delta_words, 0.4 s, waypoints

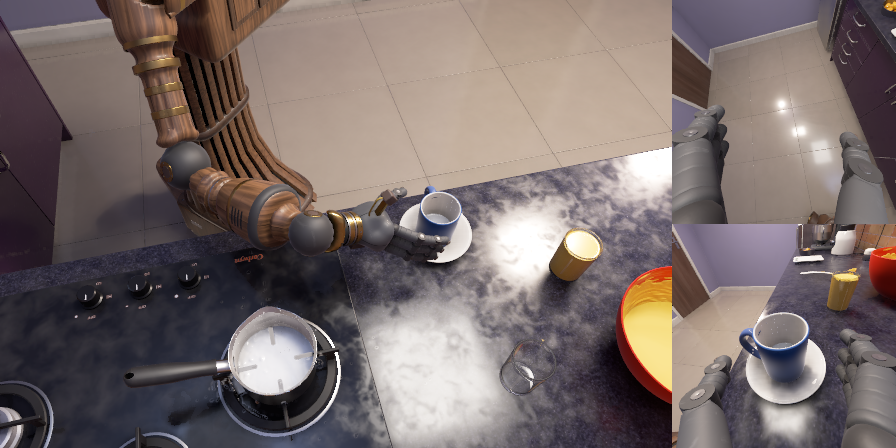R 157 825 563, 85 38 38, 41 0 -91, 124, tips 0 -72 145, 23 70 147, 0 71 147, -23 70 147. L 408 447 1444, 66 73 17, 2 20 -98, 126, tips 0 76 145, 23 -74 147, 0 -74 147, -23 -74 147. Camera 885, 0 83 56, 100 0 0

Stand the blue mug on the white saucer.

R left 37 up 50 near 16 tipaway 0 open 2t500496500i500504500m500503499r500504500 L left 2 away 2 tipaway 0
